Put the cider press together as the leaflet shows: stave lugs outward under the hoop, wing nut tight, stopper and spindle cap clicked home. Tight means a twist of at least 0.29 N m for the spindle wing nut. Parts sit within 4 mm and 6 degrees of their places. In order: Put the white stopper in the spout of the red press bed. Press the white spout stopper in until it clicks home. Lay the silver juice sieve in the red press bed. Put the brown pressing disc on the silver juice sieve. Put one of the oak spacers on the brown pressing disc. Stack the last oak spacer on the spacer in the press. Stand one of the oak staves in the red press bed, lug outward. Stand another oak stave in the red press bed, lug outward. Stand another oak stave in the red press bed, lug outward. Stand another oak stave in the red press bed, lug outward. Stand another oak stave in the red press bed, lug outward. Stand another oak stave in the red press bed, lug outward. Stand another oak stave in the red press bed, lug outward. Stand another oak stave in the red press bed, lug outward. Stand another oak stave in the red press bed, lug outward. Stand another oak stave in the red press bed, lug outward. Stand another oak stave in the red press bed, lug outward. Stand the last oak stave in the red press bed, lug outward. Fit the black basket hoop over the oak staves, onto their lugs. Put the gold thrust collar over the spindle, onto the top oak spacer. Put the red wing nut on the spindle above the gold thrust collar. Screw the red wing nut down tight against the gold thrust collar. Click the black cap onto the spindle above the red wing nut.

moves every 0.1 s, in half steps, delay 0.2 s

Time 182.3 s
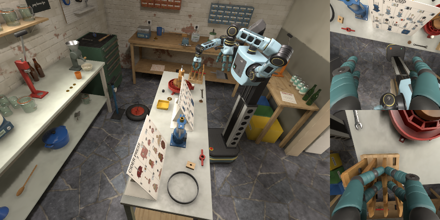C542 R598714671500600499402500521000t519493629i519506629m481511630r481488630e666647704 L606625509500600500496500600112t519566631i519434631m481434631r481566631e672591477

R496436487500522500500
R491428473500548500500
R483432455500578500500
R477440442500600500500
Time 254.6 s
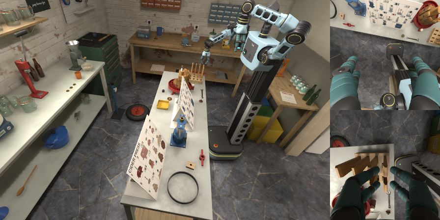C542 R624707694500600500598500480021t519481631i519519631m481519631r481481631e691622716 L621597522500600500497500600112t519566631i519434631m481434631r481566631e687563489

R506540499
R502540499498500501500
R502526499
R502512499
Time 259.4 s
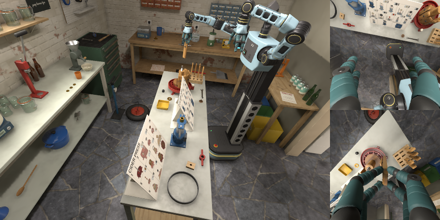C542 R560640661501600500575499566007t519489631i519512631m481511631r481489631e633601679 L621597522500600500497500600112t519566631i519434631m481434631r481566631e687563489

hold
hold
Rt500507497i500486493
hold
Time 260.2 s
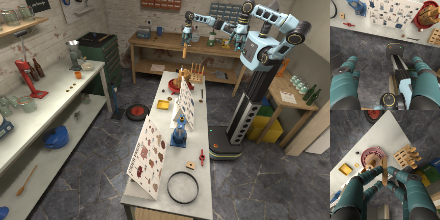C542 R559640659501600500574500567007t519489631i519512631m481511631r481489631e632601678 L622596521500600500496500600112t519566631i519434631m481434631r481566631e687563488

B536532546
B534530543
B525522532
B513511516
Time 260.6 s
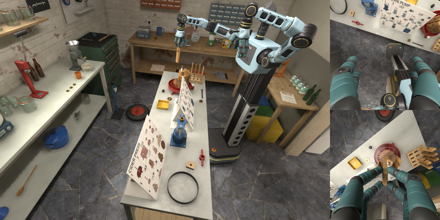C542 R538641626501600500566499575007t519489631i519512631m481511631r481489631e611601657 L616597496500600500484500599112t519566631i519434631m481434631r481566631e687564474

hold
hold
hold
hold
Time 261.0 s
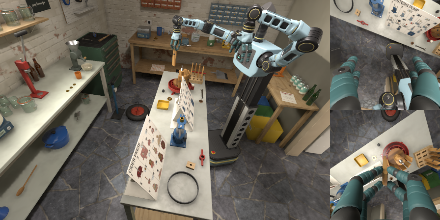C542 R532640614501600501562499578007t519489631i519512631m481511631r481489631e601601647 L617597488500600500480500598112t519566631i519434631m481434631r481566631e688563467

hold
hold
hold
hold
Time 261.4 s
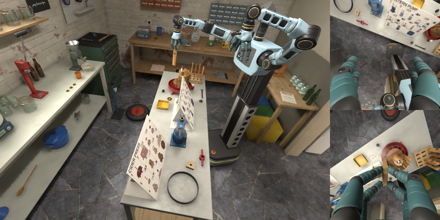C542 R532641615501600500562499578007t519489631i519512631m481511631r481489631e601601645 L615597489500600500480500598112t519566631i519434631m481434631r481566631e686563468

hold
hold
hold
R504520491 L496502495
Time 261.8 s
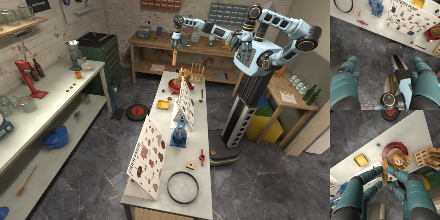C542 R533640616500600500563500578007t519489631i519512631m481511631r481489631e601601646 L617596489500600500480500598112t519566631i519434631m481434631r481566631e687563467

R512544484502498499500
R526576482501496498500
R535600484499494498500
R533620490
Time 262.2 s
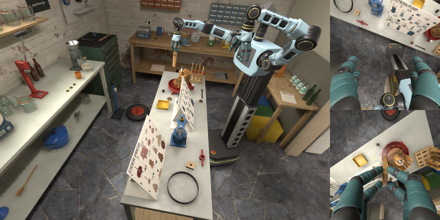C542 R533645614501600501562499578007t519489631i519512631m481511631r481489631e601603647 L616597488500600500480500598112t519566631i519434631m481434631r481566631e687563468

R524628497
R517628501
R515622500
R515612502
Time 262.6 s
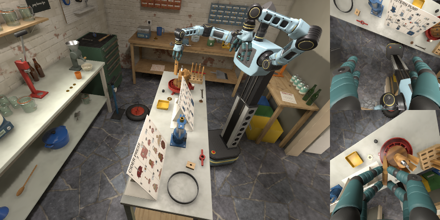C542 R538667612502600501560498580007t519489631i519512630m481511631r481489631e602611653 L617597489500600500480500598112t519566631i519434631m481434631r481566631e687563467

R516602504
R516584506i501487494m501488494
R514564504
R509538504
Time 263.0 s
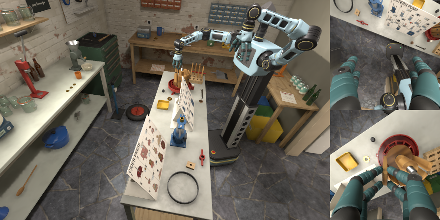C542 R540687612502600501560498580007t519489631i519512630m481511631r481489631e602619654 L616597489500600500480500598112t519566631i519434631m481434631r481566631e687563468

hold
hold
hold
hold
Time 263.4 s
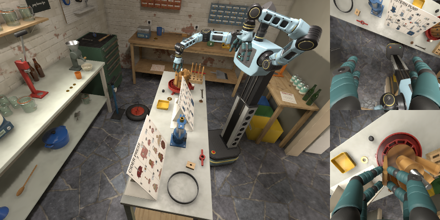C542 R541693613502600500560499580007t519489631i519512630m481511630r481489631e603622655 L617597489500600500480500598112t519566631i519434631m481434631r481566631e687563468

hold
hold
hold
R502506501
R502510499498500499500
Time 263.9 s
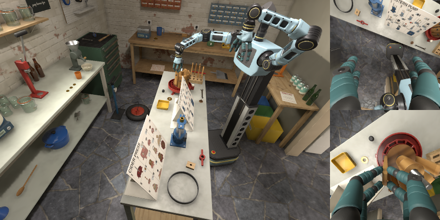C542 R541693613501600500560499580007t519489631i519512630m481511630r481489631e603622655 L617597489500600500480500598112t519566631i519434631m481434631r481566631e687563468

R502514499
R502516499496500499500
R501500504500500500500i501488496m501489496r501513495
R502498506500500500500
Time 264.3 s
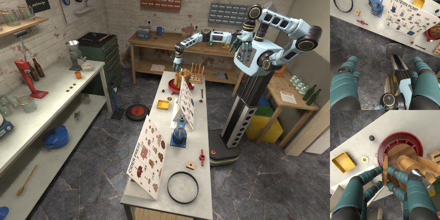C542 R541693612502600499560500580006t519489631i519511630m481510630r481488631e603623655 L617597489500600500480500598112t519566631i519434631m481434631r481566631e687563468

hold
hold
hold
hold
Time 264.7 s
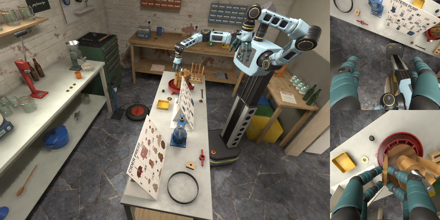C542 R541693613502600499560500580007t519488631i519511631m481510630r481489630e603623655 L616597489500600500480500598112t519566631i519434631m481434631r481566631e687563468

R504484501498500501500
R502474501t499506499i501491497m501494498r501507497
R502476501i501491497m501494498r501507497
R502486501t499506498i501491496m501494497r501507496
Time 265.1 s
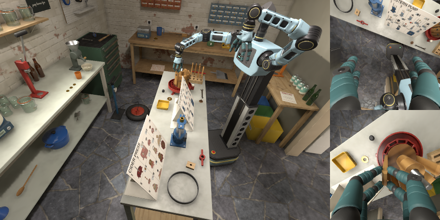C542 R541691613501600498560501580007t519488631i519512631m481510630r481490631e603622656 L616597489500600500480500598112t519566631i519434631m481434631r481566631e687563468

Ri501490496m501493498r501507497
Ri501490496m501493497r501508497
hold
hold
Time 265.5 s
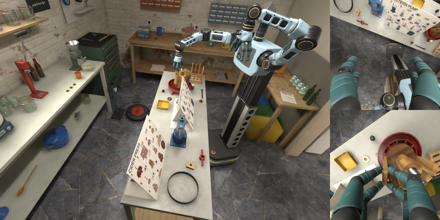C542 R541690613501600498560501580008t518488631i519512631m481510631r481489630e603621656 L616597489500600500480500598112t519566631i519434631m481434631r481566631e687563468

hold
hold
Ri501490496m501494498r501508497
R505498503
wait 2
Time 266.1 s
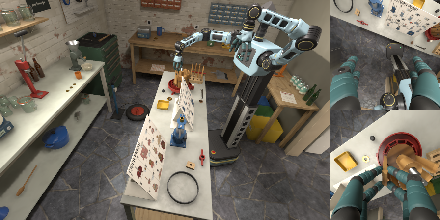C542 R541690613501600498560501580008t518488631i519512631m481510631r481489631e603621656 L616597489500600500480500598112t519566631i519434631m481434631r481566631e687563468

hold
R502498499
R503502497
R503506497501500502500
R505510496
R505510496503498503500
